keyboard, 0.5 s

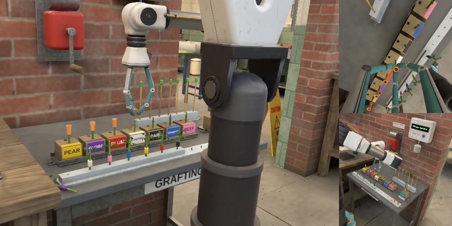R -96 276 1003, 0 100 0, 60 0 -80, 7, tips 0 -9 199, 9 5 200, -9 5 199. Camera 401, 1 27 96, 100 -5 0

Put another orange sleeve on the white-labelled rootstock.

> f19 x7
